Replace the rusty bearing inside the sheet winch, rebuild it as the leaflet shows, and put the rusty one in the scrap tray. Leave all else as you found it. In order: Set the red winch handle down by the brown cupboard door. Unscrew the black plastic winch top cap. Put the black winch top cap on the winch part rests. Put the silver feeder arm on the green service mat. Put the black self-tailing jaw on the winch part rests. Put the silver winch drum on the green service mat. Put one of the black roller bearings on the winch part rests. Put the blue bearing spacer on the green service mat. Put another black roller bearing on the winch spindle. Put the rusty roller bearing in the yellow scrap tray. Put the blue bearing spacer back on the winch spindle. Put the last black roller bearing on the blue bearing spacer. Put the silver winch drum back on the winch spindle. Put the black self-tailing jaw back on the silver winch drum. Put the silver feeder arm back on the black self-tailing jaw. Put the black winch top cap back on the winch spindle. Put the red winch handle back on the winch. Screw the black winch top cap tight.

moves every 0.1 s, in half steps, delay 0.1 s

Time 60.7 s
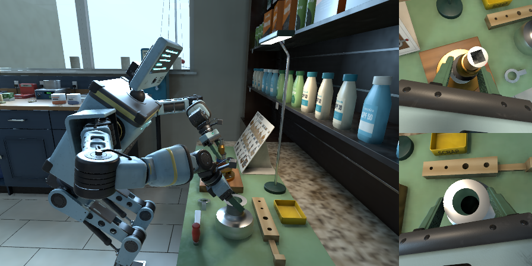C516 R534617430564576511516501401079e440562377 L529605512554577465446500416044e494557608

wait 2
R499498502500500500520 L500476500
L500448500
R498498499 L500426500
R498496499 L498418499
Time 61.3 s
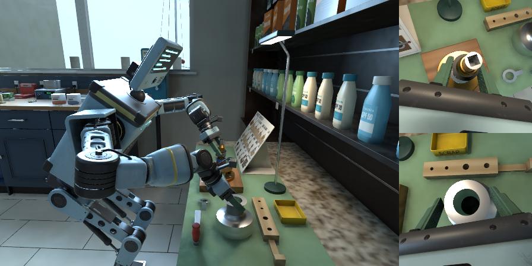C516 R535616430564576511516501401096e440562377 L529600512554577465446500416044e494554608

R500478500 L498412499
R499458502500500500471 L501414504
R496438518500496500500 L505426527
R491430539500492500500 L511446553
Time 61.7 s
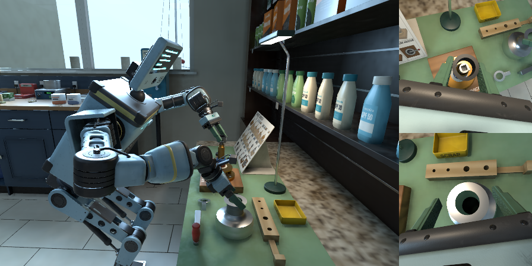C516 R534612430564576511516501401090e440561377 L529582512554577466446500416044e493545608

R486446569499488502500 L519476579e469496570
R482472593499488502500 L523508593498498499500e463512580
R481486603500488500500 L522542588
R480490605500488500500e556484528 L518566574
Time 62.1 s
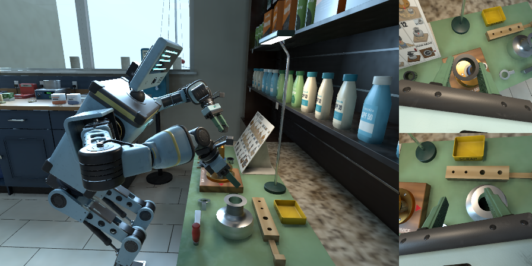C516 R532601444562577516524501403070e445557380 L532576527554577465446500416044e486543621

R479492603500488500500e560480536 L514584558
R481490603500488500500e561482538 L511594546502498501500
R479492603500488500500e563484545 L511598542
R478492605500486500500 L509598539
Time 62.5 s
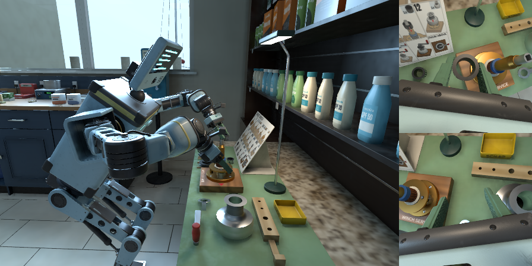C516 R527598466561576521532500405070e458554387 L535593541554577466447500415044e481554633

R480490605500486500500 L509598539
R479490603500488500500e563488562 L509600539501498498500
R479490601502488501500e557482567 L510596537e487534512
R481490595502488501500e552484569 L508592532e485540512
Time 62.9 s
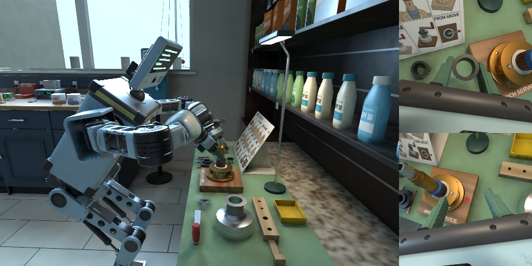C516 R523596489559576526541500409070e472551400 L537615549555577467448500415044e477565638

R485490578e540488561 L504572518
R487496555 L499558508
R493496527 L501528503
hold
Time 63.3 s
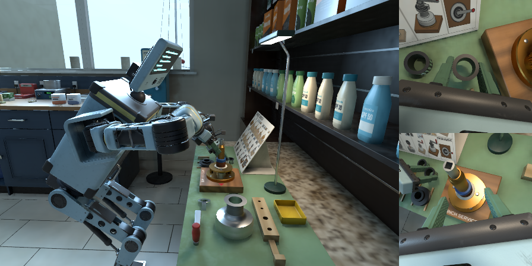C516 R520595505557576530546500411070e481548413 L538631554555577467448501415044e474573640

R500500500
hold
hold
hold
R501502498
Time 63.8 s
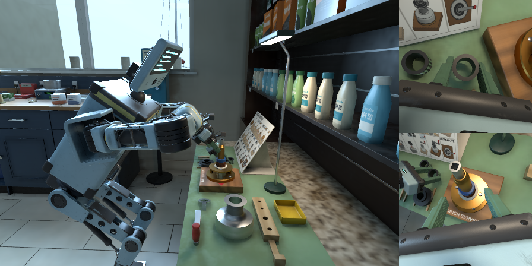C516 R519595507557576530546500411070e482548414 L538632554555577467448501415044e474573640

hold
hold
hold
R512518508498498499500 L498518499497498501500
R524538515 L498532499
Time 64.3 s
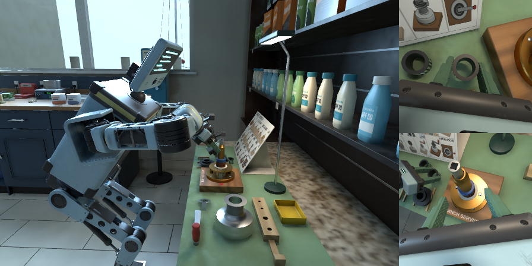C516 R520595506557576530546501411070e482548414 L538632554555577467448501415044e474573640

R535552521 L500534500
R540552520e517530525 L500522500
R532544518e512522519 L500510500
R523530512500500500460
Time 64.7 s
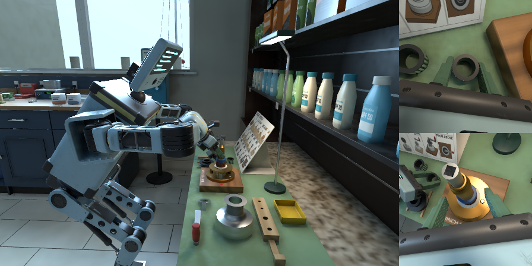C516 R526605510557577530547499412070e485554419 L538638554555576466448500414044e474576639

R513518507500500500460
R506506502500500500460
R502500501500500500460
R502500501500500500490
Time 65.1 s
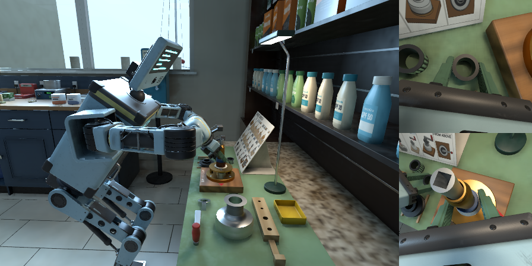C516 R530609512557577530547499412047e486557421 L538638554555576467448500414044e474576639

R500500500500500500490
R500500500500500500490
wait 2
R500474500 L499506502500500500519
R500446500
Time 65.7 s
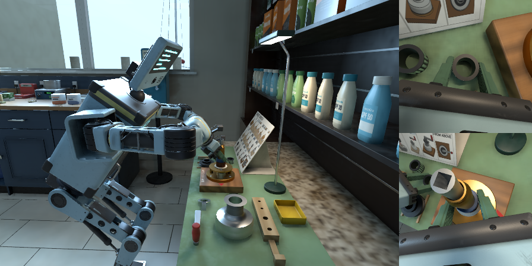C516 R530609512557577529547499412043e486557421 L538638554555576467448500414046e474576639

R500426500e493454495 L500500500
R500416500e492446497 L500494500
R498412499e490450499 L500486500
R499412496e488454498 L500478500
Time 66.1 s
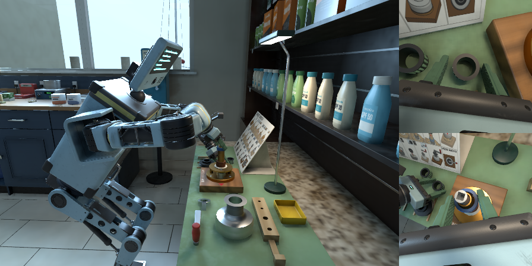C516 R530592512557577530547500412043e485548421 L538638554555576467448500414063e474576639

R504418482e483460488 L500462500500498500500
R509432463e478472473 L501452504499496502507
R519460435500502500500e469492449 L509444516500492500500
R526496409e463516432 L517450529500488500500
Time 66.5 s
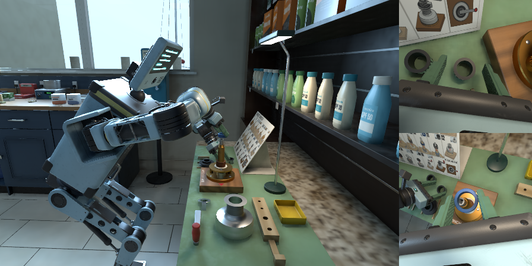C516 R531576506557577530546500411043e481540418 L539629555556576468450499413070e474572640

R527532406500502500500e461532429 L525466545500486500500
R523558417e463540436 L529478555500484500500
R518582436500504500500e474548453 L532490560500484500500
R515594450e482552466 L530498559500486500500e488500509
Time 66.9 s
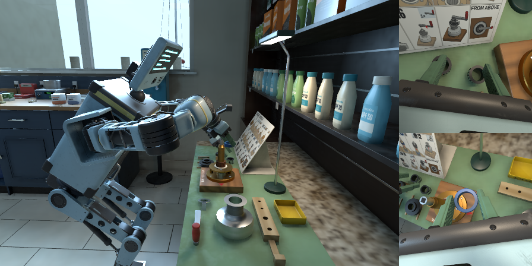C516 R536584487557577529545500411043e474545403 L544623565559576474460499408070e471568643

R513598458e484550473 L524510547500490500500e488498509
R510602459501502498500e481552474 L518524534500494500500
R510602459501504498500e484552479 L510530519
R512602460e483550481 L504526508500498500500
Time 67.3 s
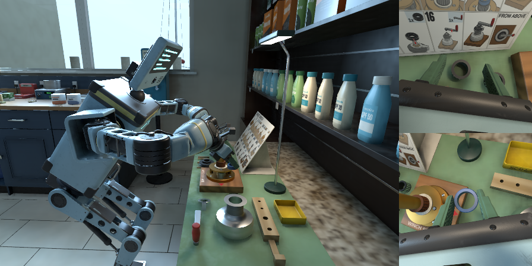C516 R538606478558576528543500410043e470557397 L549625574561576478466499406070e468568646

R511600463500502500500e489548490 L499516502
R509594469500502500500e490544492
R505582480e493538495
R503558491
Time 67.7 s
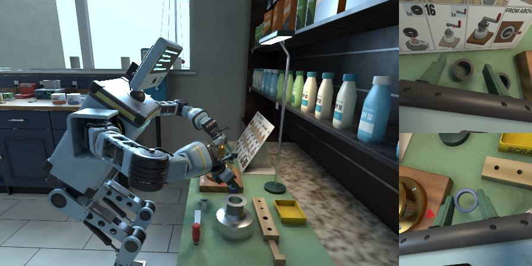C516 R540627471558577527542500409043e467567394 L549628574561577478467499406070e468570646

R501530498
hold
R500500500
hold
R500502500
R498514499
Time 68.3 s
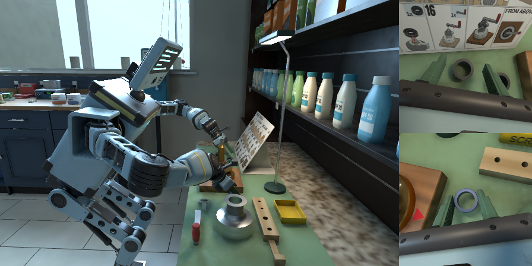C516 R541633470559576527542500409043e467571394 L549628574561577478467499406070e468570646

R498526499500502500500
R498528499
R500520500
R500510500
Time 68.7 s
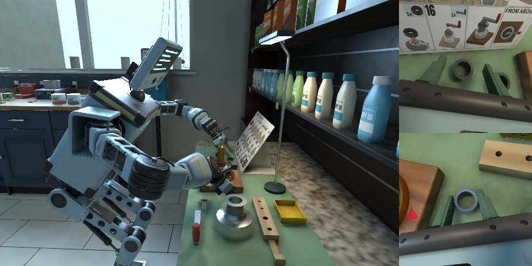C516 R540637470559577526541500409043e467574395 L549628574561577478467499406070e468570646

hold
hold
R500500500499500502520
R500498500
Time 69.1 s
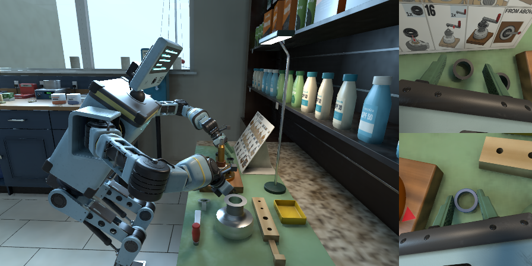C516 R540638470559576526541500409043e467574395 L549628574561577478467499406070e468570646

hold
R500494500
R500478500
R500458500501500498507e496476492
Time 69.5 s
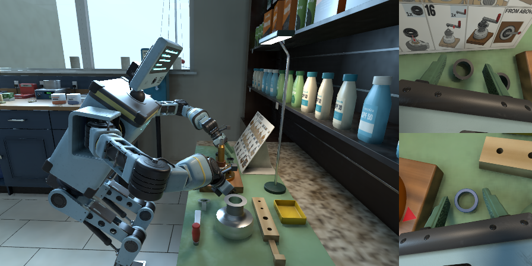C516 R540638470558577526541500409063e467574395 L549628574561577478467499406070e468570646

R494434506e498462493
R487420519500498500500
R476420538499496502500
R464430553
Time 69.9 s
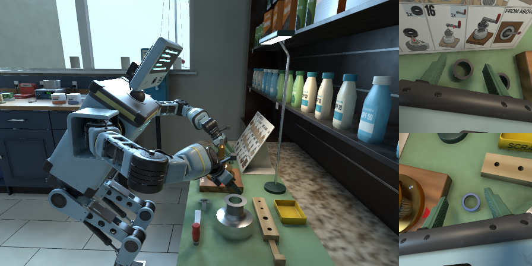C516 R539625472559576527542500409070e467567394 L549628574561576478467499406070e468570646

R459436562500498500500e522470521
R458440566500496500500e528468529
R456442570e532466535
R456448571500496500500e534470537
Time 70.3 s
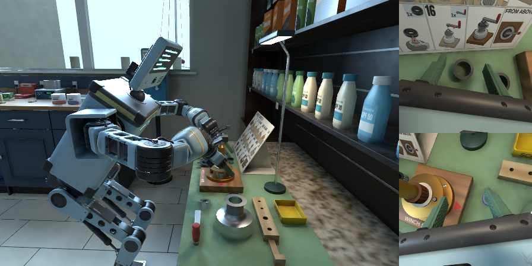C516 R531610484558577528544500410070e471561398 L549628574561576478467499406070e468569645

R459458575e539476552
R463474576500498500500e541484557
R473490565e535492551
R482504547e525500536
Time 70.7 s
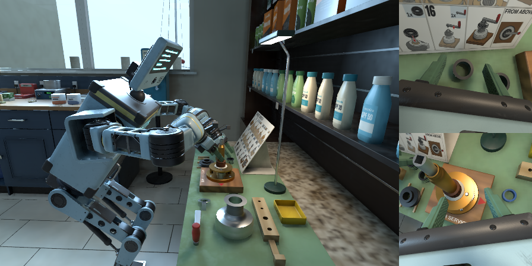C516 R523602498558576529545500411070e479555409 L549628574561576478467499406070e468569646

R491506525e514498522
Re504500506
hold
hold
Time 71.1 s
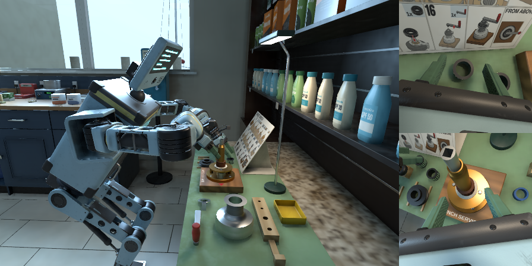C516 R520602507558576529546499411070e483555415 L549628574561577478467499406070e468570645

R513516507501498503500 L502522501500502500500
R527534514 L502544501
R536550519 L503548499
R539552522 L500536500500500500460
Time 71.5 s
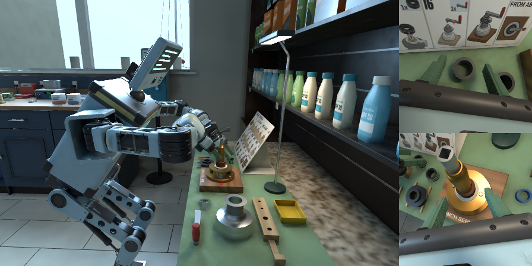C516 R522605508556577530546500411070e484558416 L549633574560577478466499406070e469572645

R532542518 L500522500501500498460
R521530512501500498460 L500508500501500498460
R511516506501500498460e502504505 L501500498500500500460
R504506501502500501460 L500500500500500500490
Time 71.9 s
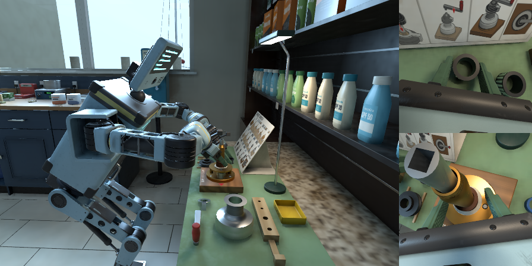C516 R529615512557577530547500411068e486564420 L549638574561576478466500406045e469574644

R502498501500500500460 L500500500500500500490
R500500500500500500490 L500500500500500500490
R500500500500500500490
R500500500500500500490
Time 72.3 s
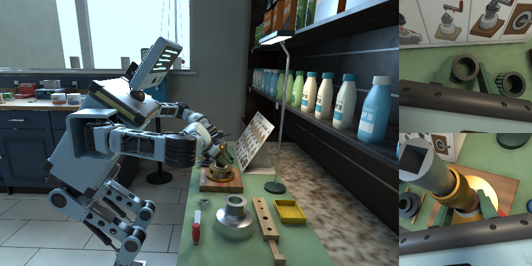C516 R530615512557577530547501412045e486563421 L549638574561576478466500406045e469574644

hold
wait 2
R500476500 L500486500
R501448498 L500470500
R499426497 L498452499
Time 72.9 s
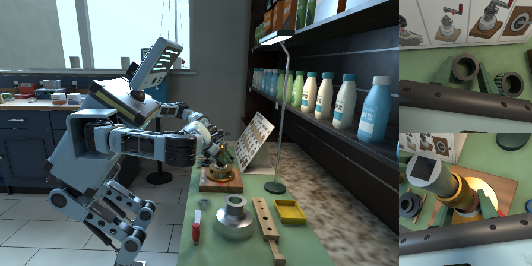C516 R530614512557577530547500412044e486563421 L549637574561576478466500406045e469574644

R499418497e496450499 L498440495500502500500
R501412498e494446498 L496434488502504501500
R501410498e492448497 L491432478500506500500
R501412498e494450500 L489434466500506500500
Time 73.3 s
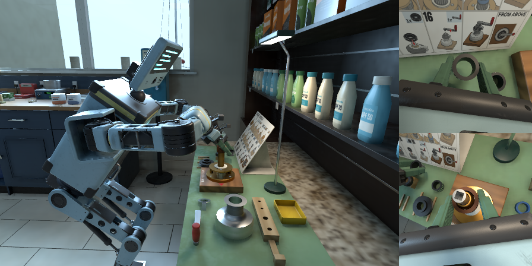C516 R530594512557577530547501412044e486553420 L549623572560576477464500407045e469569645

R504416495e490454503 L487440459499506502500
R518428479500506500500 L486442455500506500500
R536446458500512500500 L484444454500506500500
R556472437500514500500 L485442452500504500500e519466481
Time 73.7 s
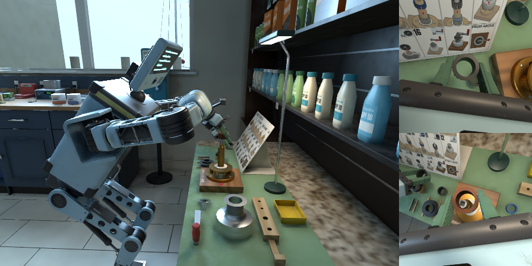C516 R533577509557577529544501410044e483543420 L546610564559576474460500408045e471564644

R569500425500514500500 L485444452500504500500e520468479
R573524420500514500500 L486444455500506500500
R570540423498514499500 L484446454500506500500
R566550428498516499500 L484444454500506500500
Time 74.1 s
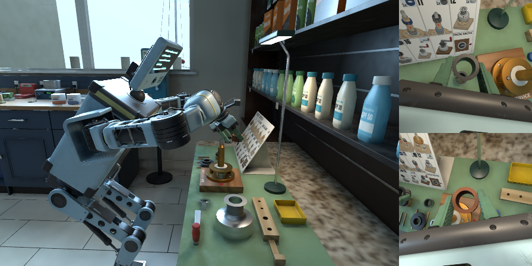C516 R547578493560577522534501406044e480545413 L542598554558576472457500410045e476558639

R560556432500516500500 L484442454500506500500
R560562432501514498500 L484442454500506500500
R560562432501514498500e495530485 L485444452500506500500
R559562434500516500500e498526493 L484448450500506500500e521464465
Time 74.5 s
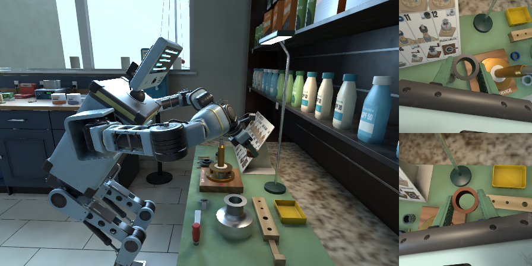C516 R560591477562577515524500403044e479553409 L539585544557576470453500412045e480552633

R559562434500516500500e501526498 L483454447500506500500
R557562433500516500500e505530504 L481466440500506500500
R557564433500516500500 L478480435
R559564434500514500500 L478492431500504500500
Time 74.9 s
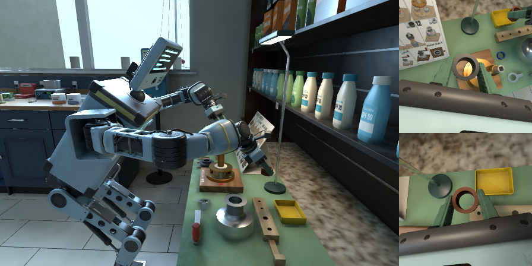C516 R573604463563577508512501401044e480559409 L535577531555577468449500414045e484545625

R559564434500514500500 L478504431500506500500
R554566438501514498500 L478510437498506499500
R546570446501514498500 L481512445
R530564468 L486510457500502500500
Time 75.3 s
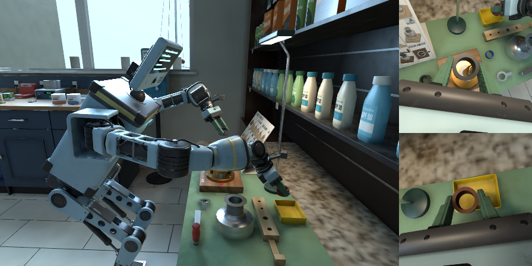C516 R585619449564577502502501400044e482566413 L530578517554576465446500416045e490543614

R514550486498504499500 L489506471
R503528499 L495502485
R499508502
hold
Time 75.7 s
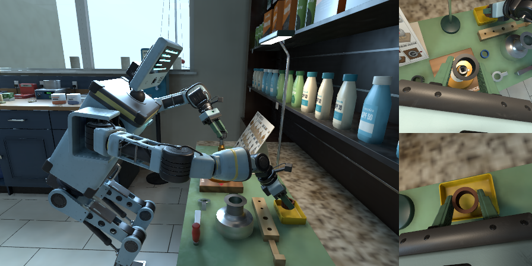C516 R588628445564577499499500400044e483572416 L529579512554576465446500416045e492543608

hold
R503516499 L499526502e501508504
R503534497502502501500 L499552502e504522506
R501542498 L500558500e504528501
R500532500 L500552500
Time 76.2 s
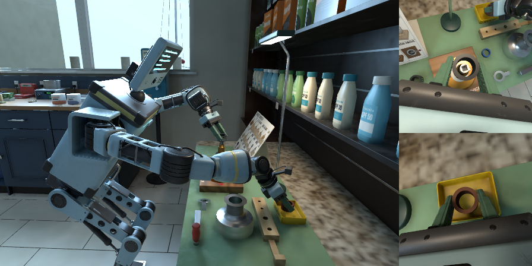C516 R588631445564577499498500400044e484574417 L529584512554577465446500416045e493546608

R498526499 L500552500
R500516500 L500554500
L499568502
R500510500500500500500 L502582501
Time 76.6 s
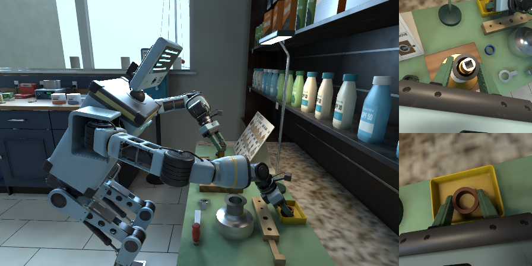C516 R588636445564577499498500400044e484577418 L529596512554576465446500416045e494552608

L502582501
L501570503
L502548501
L502530501
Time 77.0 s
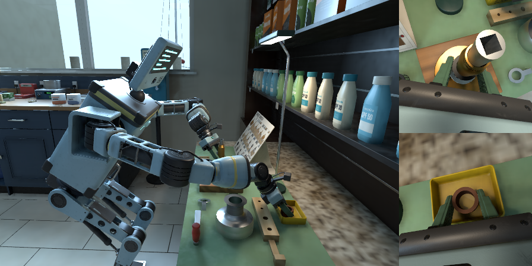C516 R588636445565576498498500400044e484577418 L528612512554576465445500416045e495562608

L501514503
hold
hold
R500510500501500503518 L501508503501500503518
R500508500
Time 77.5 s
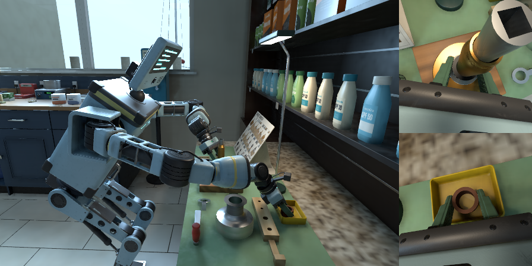C516 R588636445565576499498500400044e484577418 L529615512555576464446500416045e495564608

R500504500 L501506503
R500494500 L497496501
R500476500 L487484506
R497454501500498500507 L478472514
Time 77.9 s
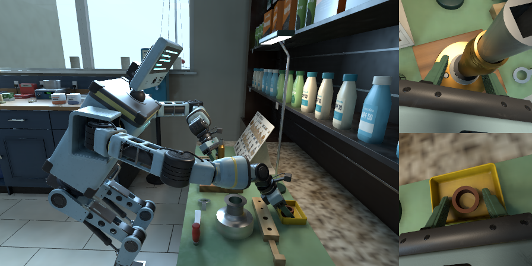C516 R588637445564577499498500400062e484577418 L529616512554577465446500416063e494564608

R490428505500492500500e493458476 L471458522e493468521
R480412510500486500500e487450466 L467450529500500500507
R458416523500482500500e474456453 L477460543
R434436536500480500500e466468446 L493484557
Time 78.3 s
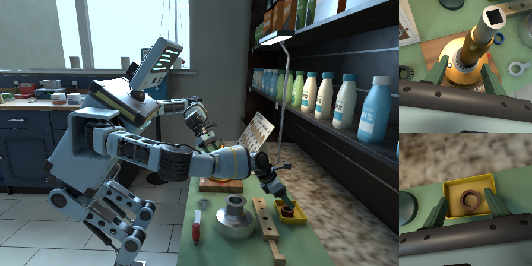C516 R586623446564577502503500400069e482569413 L523608517554577465446500416067e492558613

R419464544500480500500e462478446 L517510567500498500500
R409484547500478500500 L534528571
R407500548500478500500 L540538573
R407504548500480500500 L540540573
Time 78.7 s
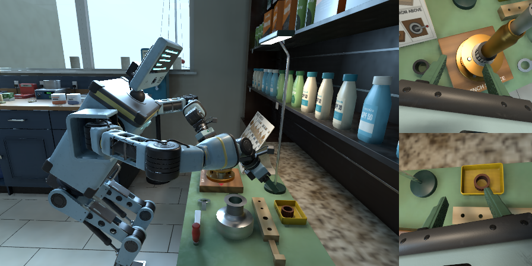C516 R569614455563577512518500402069e475564402 L525608530554576465446500416070e486559626

R406506550500480500500e469500468 L540540573500498500500
R407514548500478500500e473500474 L539542571
R420538542500478500500 L537546564500498500500
R439562534499482502500 L530552553
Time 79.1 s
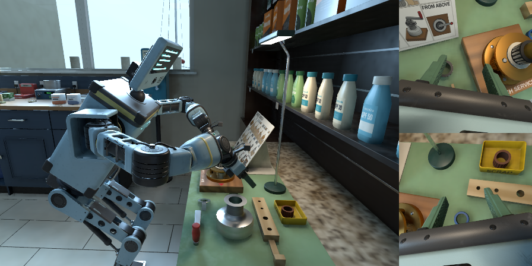C516 R549615465561576521533500406069e468564395 L534617546554577466447500415070e478563637

R466564520501488503500 L518548532
R486552510 L507540515
R495530502 L503522503
hold
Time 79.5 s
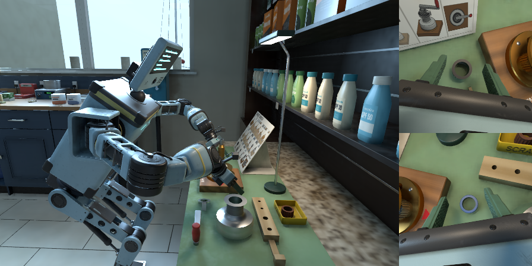C516 R541627470558577527542500409069e466571393 L538627554554577466447499415070e474568640

hold
L498500499
R500504500
R500524500
